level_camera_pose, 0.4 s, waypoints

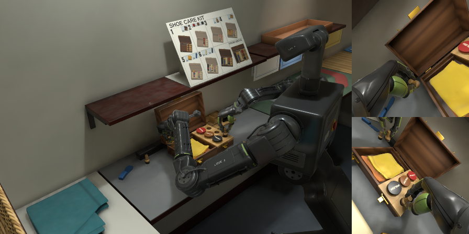R 192 829 1350, -3 100 1, -89 -3 46, 5, tips 14 34 124, 24 57 126, 6 53 125, -10 43 56, -22 41 51. L -82 802 1252, -8 98 15, 53 17 -83, 5, tips 15 -36 124, 24 -57 125, 6 -54 125, -10 -43 56, -22 -42 51. Base. Camera 913, -3 48 88, 100 6 0
R548707587497600501411497546005t500500500i500500500m500500500r500500500l500500500 L479701563492598515553517417005t500500500i500500500m500500500r500500500l500500500 B500500500

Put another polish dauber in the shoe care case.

R548709587497600501411497546000t502508498i498491497m500499500l501499501 L479701563492598515553517417000t501489497i498507497m500503499r500501500
